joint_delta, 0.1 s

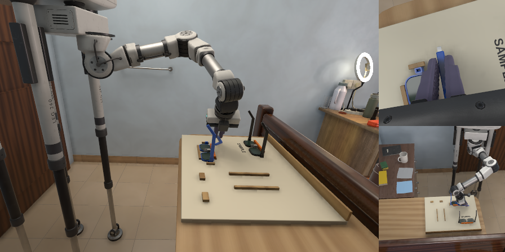R joints -28 107 112 99 85 96 -163, 726 -44 60, -5 51 -86, 99 11 1, 10. Torso joints 661. Base. Camera 677 -741 348, -9 93 -35, 99 12 6

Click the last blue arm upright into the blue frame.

R387494429573479408520490 B500500500
